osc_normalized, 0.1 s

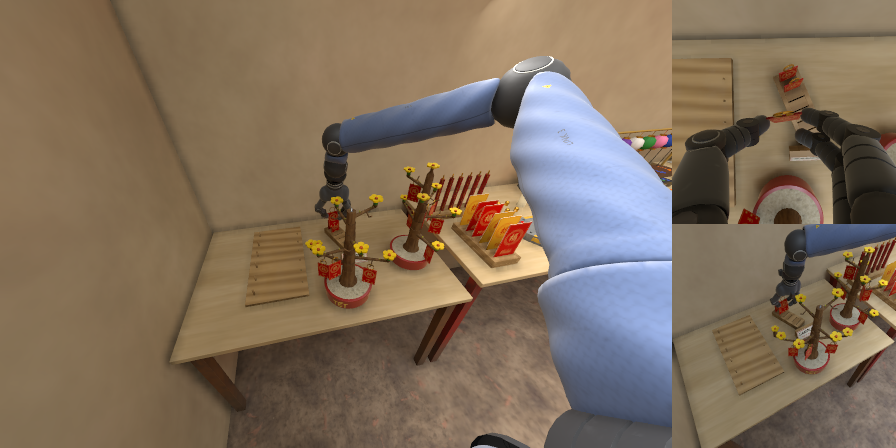R 904 -173 187, 32 -2 -95, -9 -100 0, 36, tips 0 -30 176, 15 31 178, -15 26 177. Base. Head -12 37. Camera 142 -24 725, 78 -16 -61, -21 -98 0

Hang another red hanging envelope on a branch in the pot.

[-0.081, 0.095, 0.116, -0.051, 0.038, -0.144, 0.71, 0.000, 0.000, 0.000, 0.000, 0.000, 0.000, 0.000, 0.000, 0.000, 0.000, 0.000, 0.000, 0.000, 0.000]
